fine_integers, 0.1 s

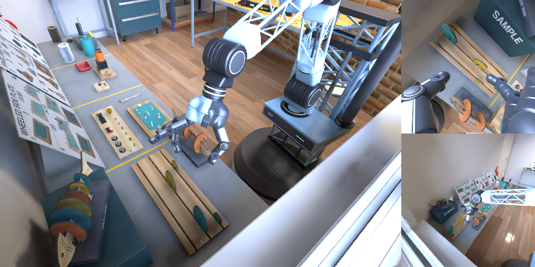R 770 158 937, 38 15 -91, 70 -70 18, 82, tips 0 -53 175, 30 124 157, 0 52 178, -30 124 157. Camera 985 522 1439, -38 -60 -71, -86 52 2
76961,15762,93660,28044,12199,6483,8194,0,-5340,17540,3034,12431,15716,0,5184,17760,-3034,12443,15680

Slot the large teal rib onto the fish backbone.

78567,19715,93645,28572,9468,6349,8263,0,-5311,17539,3034,12468,15765,0,5216,17762,-3034,12460,15663
